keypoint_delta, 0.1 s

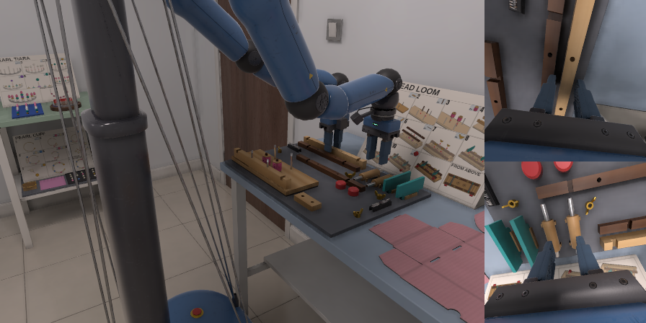R 392 427 1018, 0 100 0, -50 0 87, 37. L 311 471 1231, 0 100 0, 86 0 51, 32. Base. Camera 515, -1 39 92, 100 2 0

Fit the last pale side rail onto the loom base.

R500500500 L500500499473500486528500518 B500500500
